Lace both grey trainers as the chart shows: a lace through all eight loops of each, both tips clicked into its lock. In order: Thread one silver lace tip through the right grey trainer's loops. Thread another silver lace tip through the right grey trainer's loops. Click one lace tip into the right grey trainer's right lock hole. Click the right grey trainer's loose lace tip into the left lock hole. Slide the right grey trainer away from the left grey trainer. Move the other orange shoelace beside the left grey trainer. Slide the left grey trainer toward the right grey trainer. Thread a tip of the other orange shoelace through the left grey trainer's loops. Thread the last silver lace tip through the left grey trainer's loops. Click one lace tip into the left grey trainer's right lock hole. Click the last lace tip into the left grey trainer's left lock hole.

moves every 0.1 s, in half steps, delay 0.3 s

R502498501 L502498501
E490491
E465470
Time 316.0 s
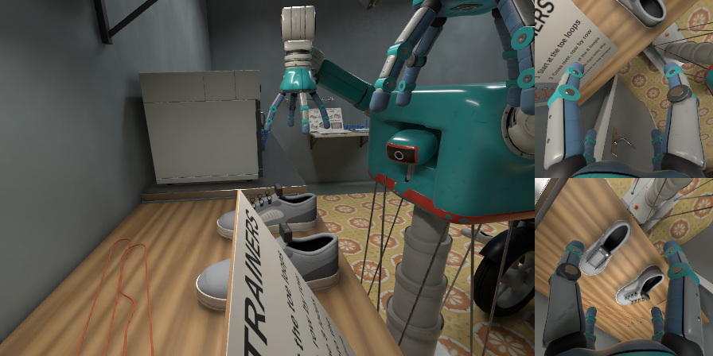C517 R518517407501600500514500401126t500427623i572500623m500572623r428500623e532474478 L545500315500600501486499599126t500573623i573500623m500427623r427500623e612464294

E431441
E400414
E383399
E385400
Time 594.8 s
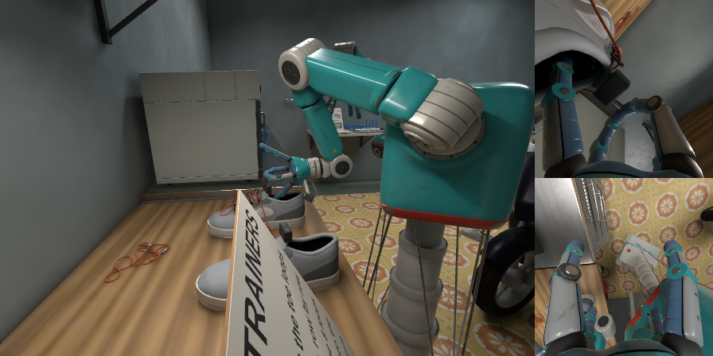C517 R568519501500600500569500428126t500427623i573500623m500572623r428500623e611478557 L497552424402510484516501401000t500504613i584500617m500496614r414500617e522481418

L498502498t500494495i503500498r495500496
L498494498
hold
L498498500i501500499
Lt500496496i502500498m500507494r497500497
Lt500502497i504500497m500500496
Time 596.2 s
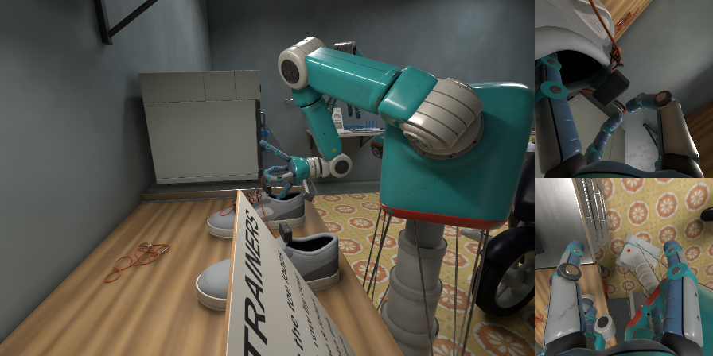C517 R568519501500600500569500428126t500427623i573500623m500572623r428500623e611478557 L497552424402511484516500401013t500513611i596500609m500487611r407500611e522481417

L518486502
L524476503e501492496
L526468504e498486491
L524462501e502478490
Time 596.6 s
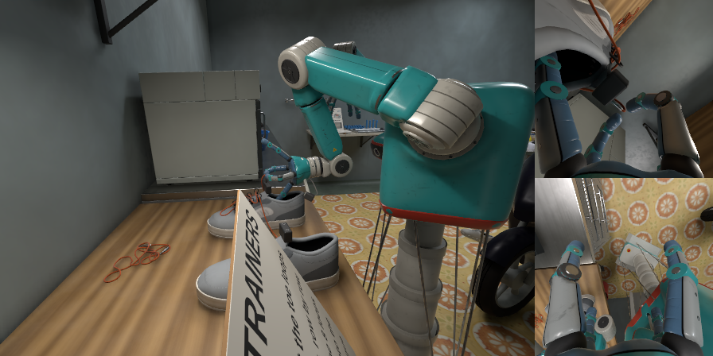C517 R567519501500600500569500428126t500427623i573500623m500572623r428500623e611478557 L498551424402511484516500401014t500513611i596500609m500487611r404500609e523480418

L520464502e513472497
L514474501e520474502
L508486502e515484505
hold
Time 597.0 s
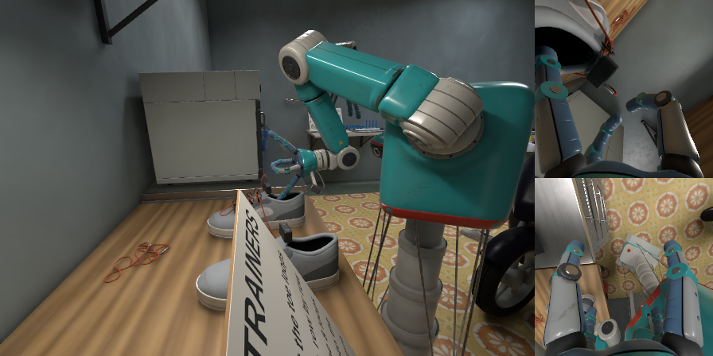C517 R567519501500600500569500428126t500427623i573500623m500572623r428500623e611478557 L503545424402511485516500401014t500513611i596500609m500487611r404500609e524475416

hold
hold
L498482500505494497500e512476492
L494468499510484492500e524450483
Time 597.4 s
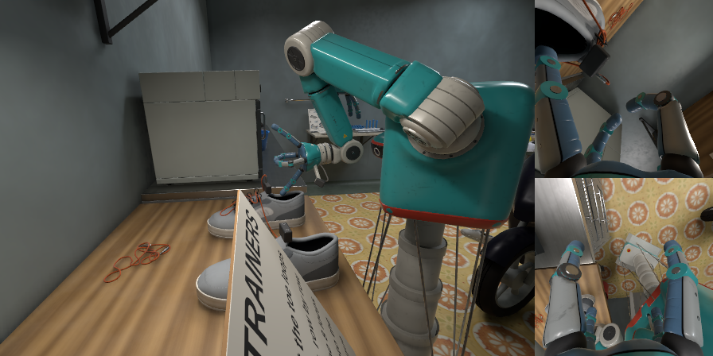C517 R568519501500600500569500428126t500427623i573500623m500572623r428500623e611478557 L504542425402511485515500401014t500513611i596500609m500487611r404500609e526473416

L488454497522466482500e536422467
L482450498535448473500e527420451
L482458500544434467500e492446433
L480474500547426461500e459480426
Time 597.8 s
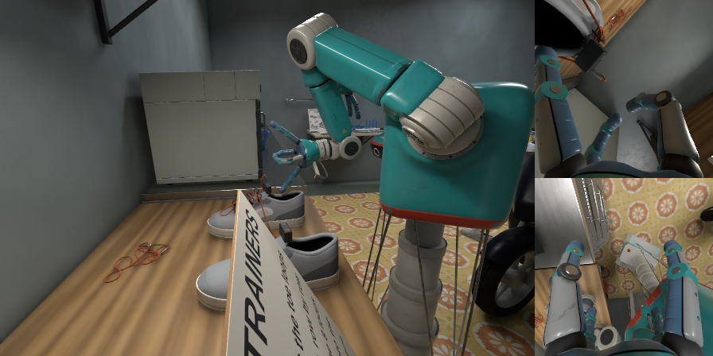C517 R567519501500600500569500428126t500427623i573500623m500572623r428500623e611478557 L503539425403514480521503402014t500513611i596500609m500487611r404500609e528468415

L478484497550424460500e447498425
L478484495550426460500e446506427
L481484494552424460500e449514426
L480486490551422462500t500501500m500499500e451518422
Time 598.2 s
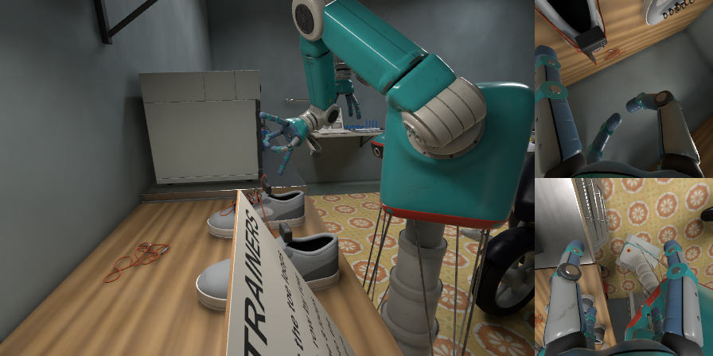C517 R568519501500600500569500428126t500427623i573500623m500572623r428500623e611478557 L499532424433551446570520431014t500513611i596500609m500487611r404500609e525456398

L486492479553420473500e459514414
L495498466552416485500e471506396
L509508449551410501500e490494375
L521516433546406516500e512486359
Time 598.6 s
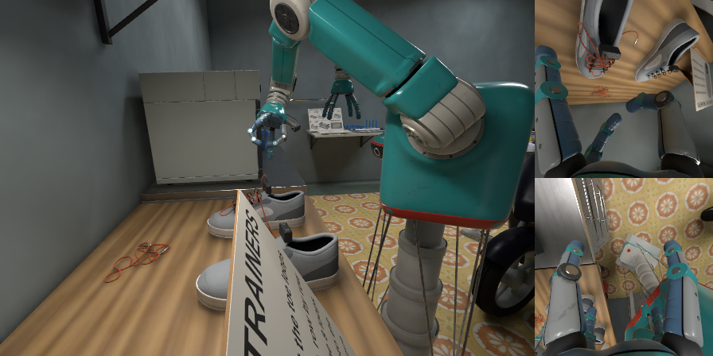C517 R567519501500600500569500428126t500427623i573500623m500572623r428500623e611478557 L496530423485585449599510488014t500514611i596500609m500486611r404500609e515459380

L528518426540404523500e529486357
L530520427536402522500e532504360
L530520427525396518500e527524373
L531522425512394511500e522542390
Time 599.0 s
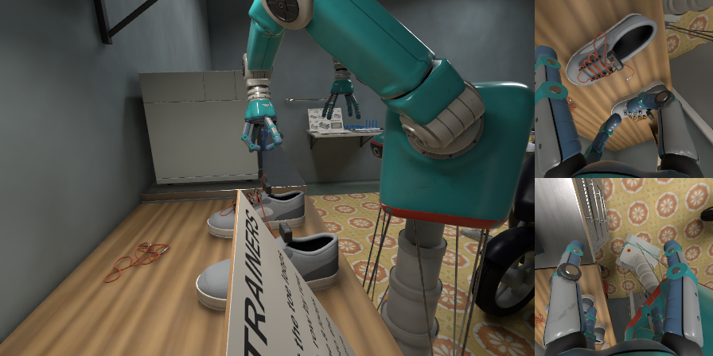C517 R567519501500600500569500428126t500427623i573500623m500572623r428500623e611478557 L498533414506597478588506548015t500514611i596500609m500486611r404500609e514458360

L528526426505392505500e518548406
L527532432502400502500e518544424
L522550447500422500500e507542448
L513568466500450500500
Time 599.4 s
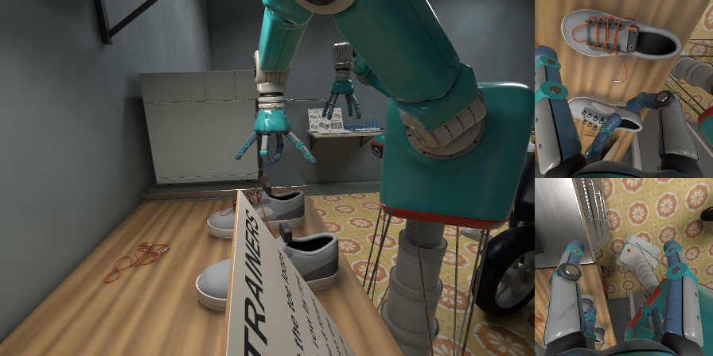C517 R568519500500600500569500428126t500427623i573500623m500572623r428500623e611478557 L504538398500600499530501595015t500514611i596500609m500486611r404500609e520462332

L506588483498474500500
L503602495e461536518
L502604498500500500500
L502596498
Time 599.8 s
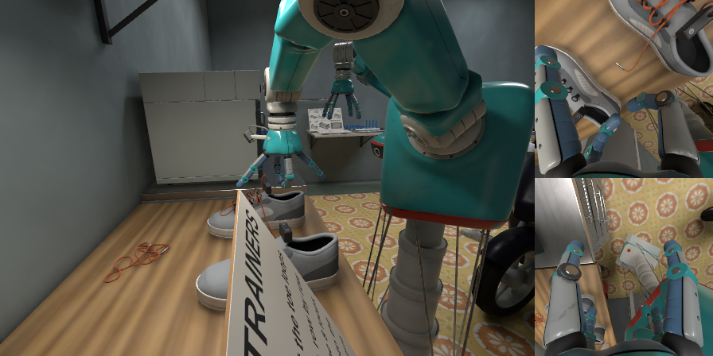C517 R568519500500600500569500428126t500427623i573500623m500572623r428500623e611478557 L508551387500600500471499596015t500514611i596500609m500486611r404500609e520472321

L502572498
L502544500
L500518500
hold
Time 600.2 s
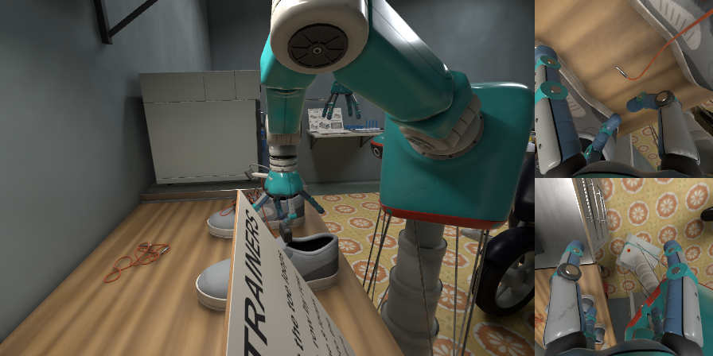C517 R567519500500600500569500428126t500427623i573500623m500572623r428500623e611478557 L508573386500600500469500595015t500514611i596500609m500486611r404500609e512480327

hold
hold
L502498500
hold
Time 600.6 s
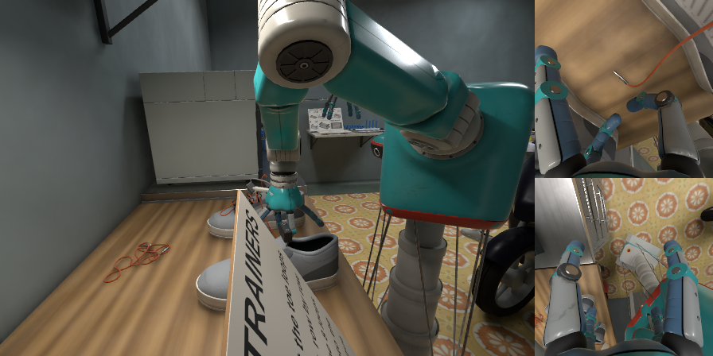C517 R568519501500600500569500428126t500427623i573500623m500572623r428500623e611478557 L508577386500600500469500595015t500514611i596500609m500486611r404500609e511481328

L498504502
L493514505
L485530511
L481540514
L483542513
L488536508
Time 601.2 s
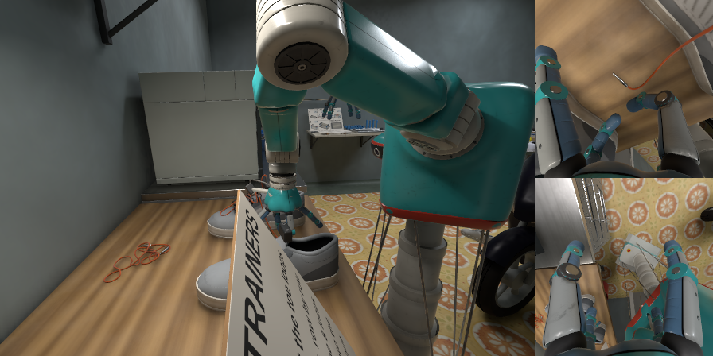C517 R568519500500600500569500428126t500427623i573500623m500572623r428500623e611478557 L507579387500600500469500595015t500514611i596500609m500486611r404500609e508483331

L495524503
L500514500
hold
Lt500501501
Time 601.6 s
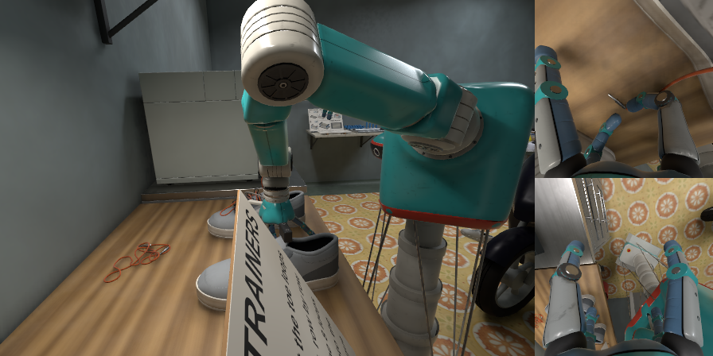C517 R567519501500600500569500428126t500427623i573500623m500572623r428500623e611478557 L504587390500600500469500595015t500514611i596500609m500486611r404500609e505487335

Lm500499501
Lt500502501
Lt500497501m500503501
Lt500496501m500504501
Lm500504501
Lt500496501m500504501
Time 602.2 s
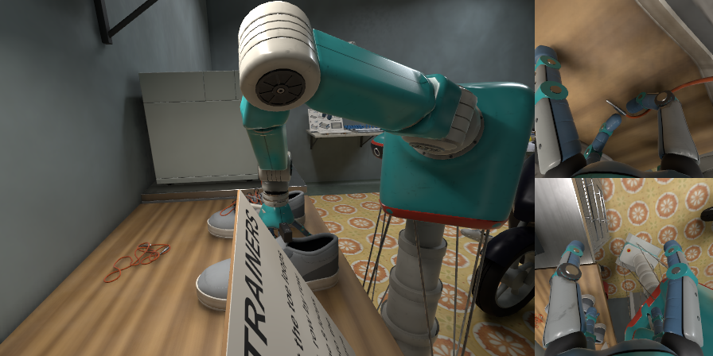C517 R568519501500600500569500428126t500427623i573500623m500572623r428500623e611478557 L504589390500600500469500595015t500514610i596500609m500486610r404500609e504488336

Lt500496501m500504501
Lt500496501m500504501
Lt500501500m500500501
Lt500498498i499500501m500505497r501500501
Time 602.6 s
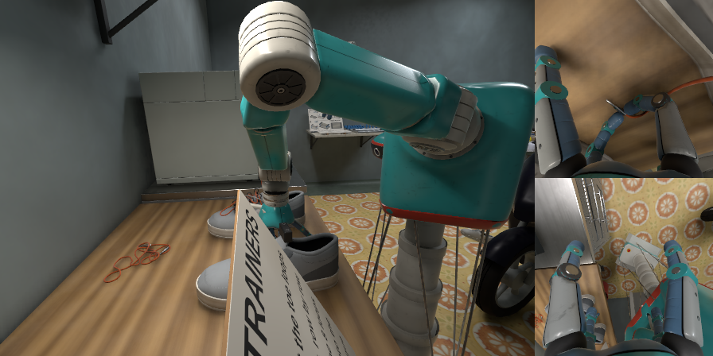C517 R568519501500600500569500428126t500427623i573500623m500572623r428500623e611478557 L504589390500600500469500595005t500509610i596500609m500490610r404500609e504488336

Li497500503r503500503
L500496498t500496498i496500503m500505497
L500492498r504500503
L500486500r501500501
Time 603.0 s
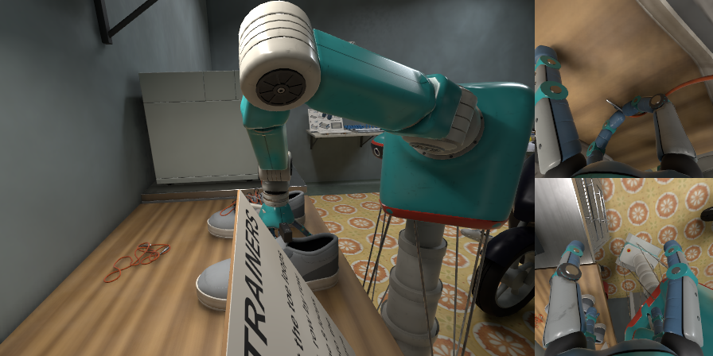C517 R568519501500600500569500428126t500427623i573500623m500572623r428500623e611478557 L504589390500600500469500595001t500507610i596500609m500493610r404500609e504488335

L502480500i498500501m500506496r501500500
L502474500t500496497i498500502m500507495r502500501
L502470498
L500466498t500495496i498500502m500508494r503500502
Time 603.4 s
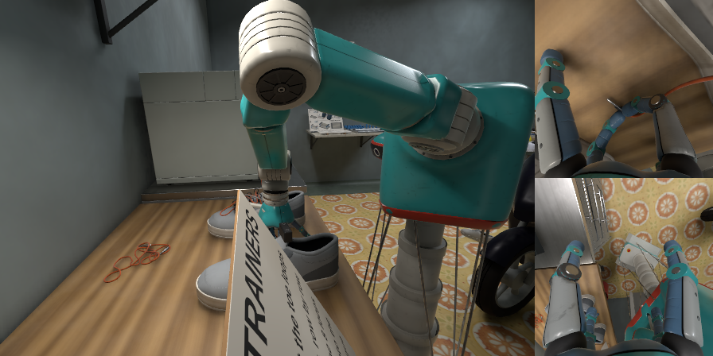C517 R567519501500600500569500428126t500427623i573500623m500572623r428500623e611478557 L503587390500600500469500595000t500506610i592500612m500493611r407500612e505487335

L502466498
L502476500t500494496i498500501m500510493r502500502
hold
Lt500493494i498500501m500511491r503500502
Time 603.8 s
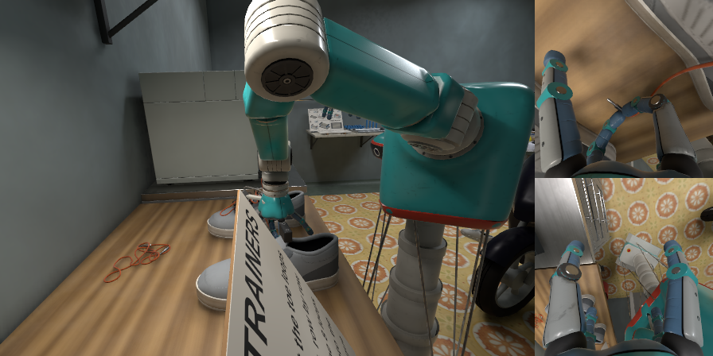C517 R567519501500600500569500428126t500427623i573500623m500572623r428500623e611478557 L504581390500600500469500595000t500506610i590500614m500493611r410500613e507484332

Lt500492494i498500501m500513490
L500496500
L498484502t500491493i498500502m500514489r502500501
L491466502t500490492m500515488
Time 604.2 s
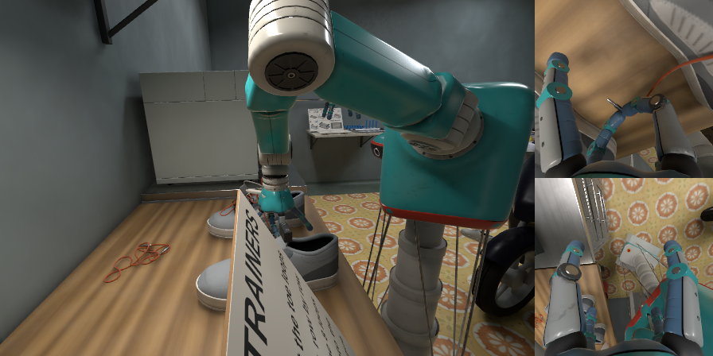C517 R567519501500600500569500428126t500427623i573500623m500572623r428500623e611478557 L504580390500600500469500595000t500506611i587500615m500493611r413500616e508483331

L485440505i498500502m500516487r502500501
L480418508e523466487
L477406513498504498500t500489491i500500499m500517485r502500501e520466494
L480406518497514495500e514468503
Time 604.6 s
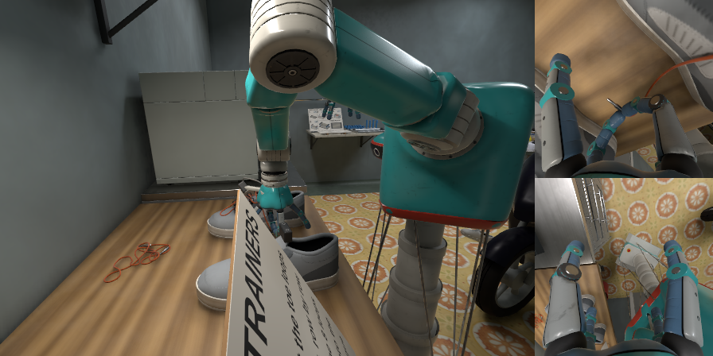C517 R567519501500600500569500428126t500427623i573500623m500572623r428500623e611478557 L502575390500600500469500595000t500506611i586500617m500493611r415500617e510481330

L485418530494538490500t500488490i500500499m500518484r502500502
L493432541490560488500t500487489i497500502m500519483
L499442551487576483500m500520482r502500501
L505450552486582481500
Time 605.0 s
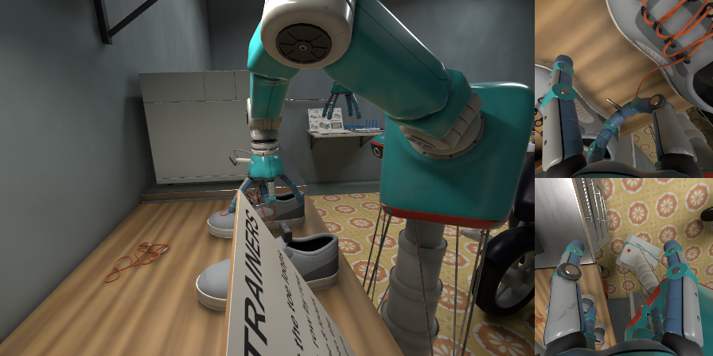C517 R568519501500600500569500428126t500427623i573500623m500572623r428500623e611478557 L498558393501600499474501596000t500506611i584500617m500493611r417500617e513475329

L507454553486586479500t500486487i497500502m500521480r502500501e478488583
L507454553486586481500m500522479r502500501e484488585
L507452555486586481500t500485486i498500501m500523478e488490585
L507452555486586481500e492494584
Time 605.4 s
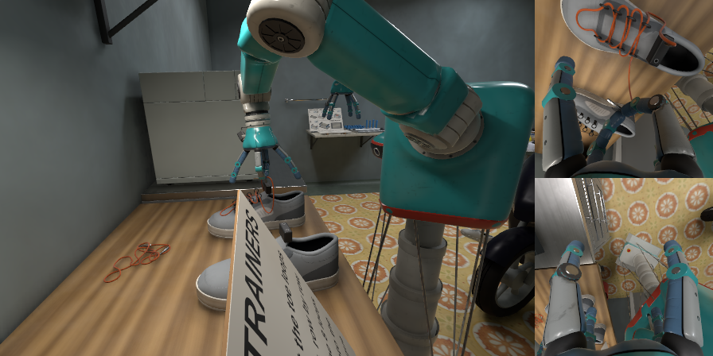C517 R567519501500600500569500428126t500427623i573500623m500572623r428500623e611478557 L498545402510599488526510596000t500505611i582500619m500493611r419500619e509472342

L507454555486586479500t500484485i499500501m500524476r502500501e496496583
L507454553484588480500t500484484i498500501m500524475r502500501e501498582
L509462545480582488500e508494577
L509474533476574497500t500483483i499500500m500525473r502500501e525474575
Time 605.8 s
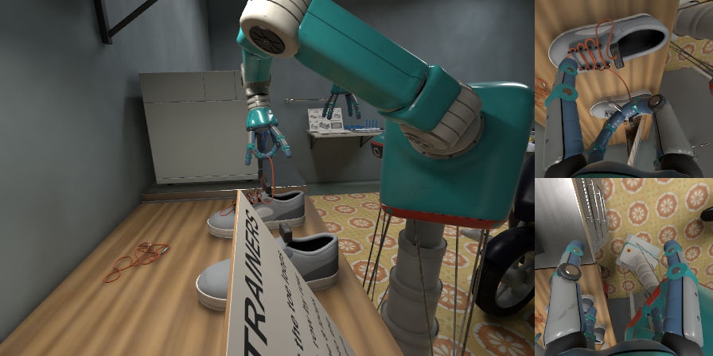C517 R567519501500600500569500428126t500427623i573500623m500572623r428500623e611478557 L499534415510594468584509554000t500505611i579500620m500493611r421500620e506469365

L511490517469564510500i499500500r502500501e542454572
L513500507463558521500e552450571
L512506501462554527500i498500501e551462566
L511510496462554527500e544476561
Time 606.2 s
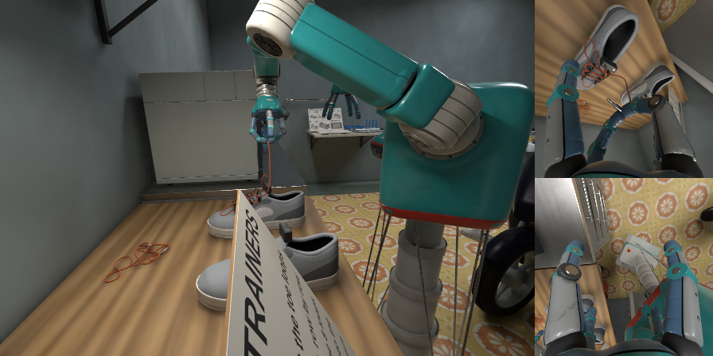C517 R567519501500600500569500428126t500427623i573500623m500572623r428500623e611478557 L500528423496589454600506503000t500505611i578500621m500493611r422500621e508467377

L511512494462554527500e528496551
L513512495461556528500e522506550
L513512497463554529500
L511510496463552529500
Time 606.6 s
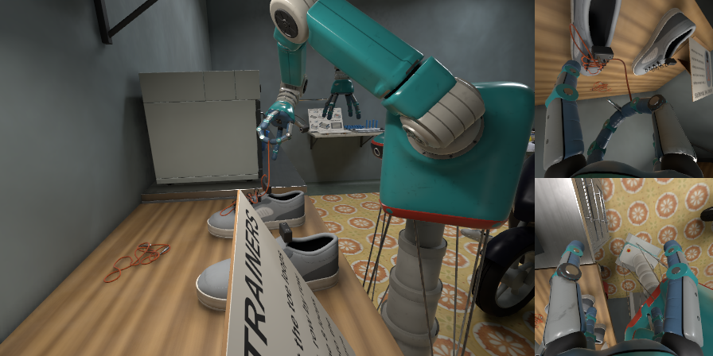C517 R568519501500600500569500428126t500427623i573500623m500572623r428500623e611478557 L501529423460570440590517460000t500505611i576500622m500493611r424500621e519459391

L511512494463552529500
L511514494464552527500
L510518494466546523500
L508526493471538520500
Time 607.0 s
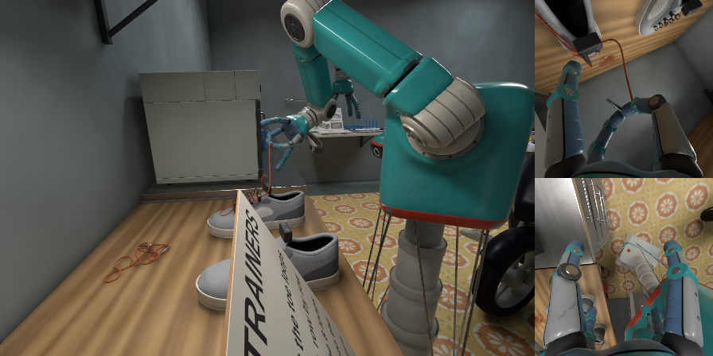C517 R568519501500600500569500428126t500427623i573500623m500572623r428500623e611478557 L503532423425540448562516423000t500505611i576500622m500493611r424500621e524460402

L503540495483526513500e490554539
L500548498492512507500e461570520
L498542498498504502500e467560511
L498528498
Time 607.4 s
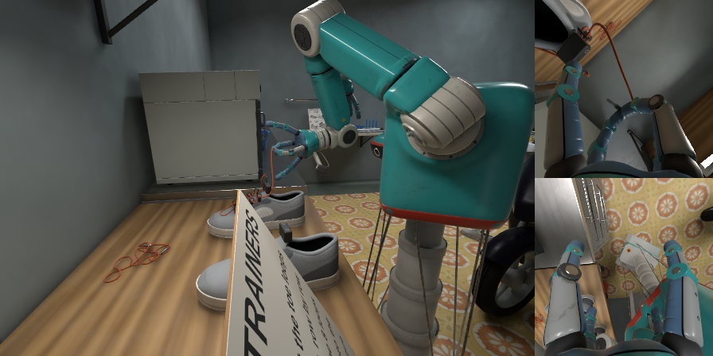C517 R568519501500600500569500428126t500427623i573500623m500572623r428500623e611478557 L504536422405514471530503405000t500505611i576500622m500493611r424500621e530464413

L502510498
L502500498500500500500
hold
L500498500
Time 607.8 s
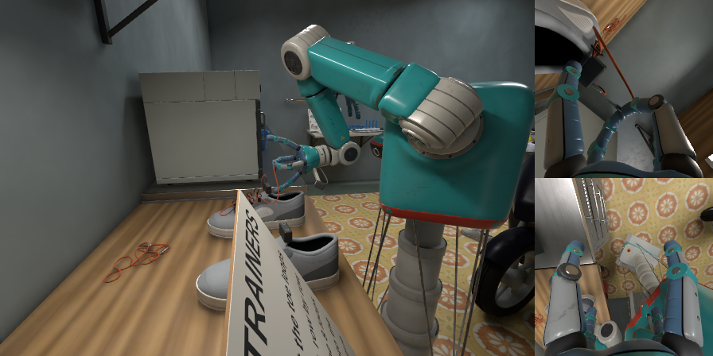C517 R567519501500600500569500428126t500427623i573500623m500572623r428500623e611478557 L503545422403511476524500403000t500505611i576500622m500493611r424500621e524476417

hold
hold
hold
hold
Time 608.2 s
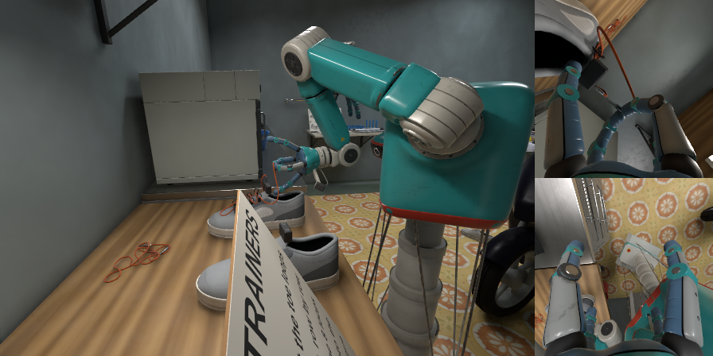C517 R567519501500600500569500428126t500427623i573500623m500572623r428500623e611478557 L503545422403511476524500403000t500505611i576500622m500493611r424500621e524476417

hold
hold
L499500496
L494502490
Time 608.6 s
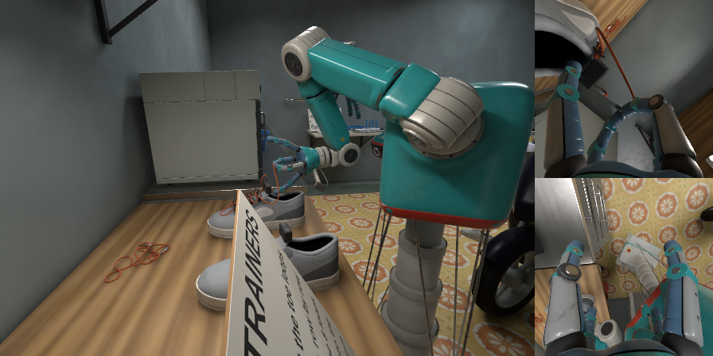C517 R567519501500600500569500428126t500427623i573500623m500572623r428500623e611478557 L503545422403511476524500403000t500505611i576500622m500493611r424500621e524476417

L487508485e500502500
L481512482e498502500
L481512486e496506499
L482510490
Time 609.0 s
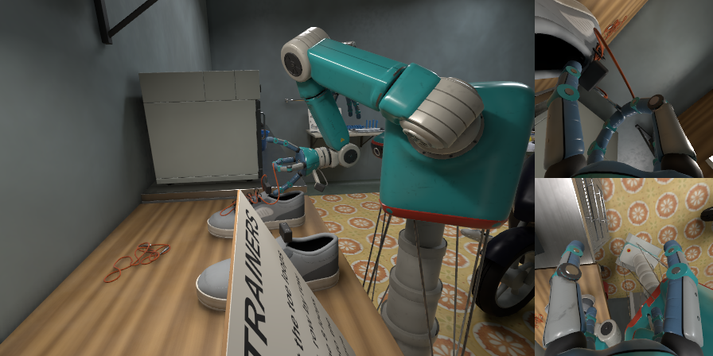C517 R568519501500600500569500428126t500427623i573500623m500572623r428500623e611478557 L503545421403511476524500403000t500505611i576500622m500493611r424500621e524476416

L487508493
L493504496e507500506
hold
hold
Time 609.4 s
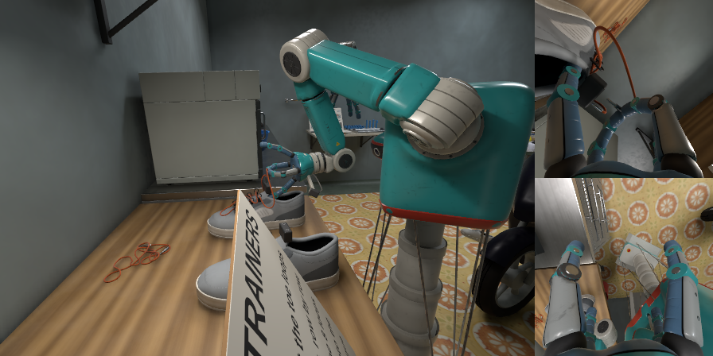C517 R567519501500600500569500428126t500427623i573500623m500572623r428500623e611478557 L498549418403511476524500403000t500505611i576500622m500493611r424500621e523477416

hold
hold
hold
hold
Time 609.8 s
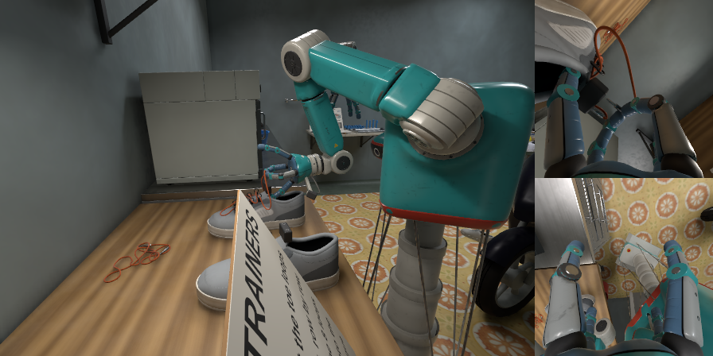C517 R568519501500600500569500428126t500427623i573500623m500572623r428500623e611478557 L497549418403511476524500403000t500505611i576500622m500493611r424500621e524477417

hold
L500502498
L500506498e488516497
L500508500e486518497
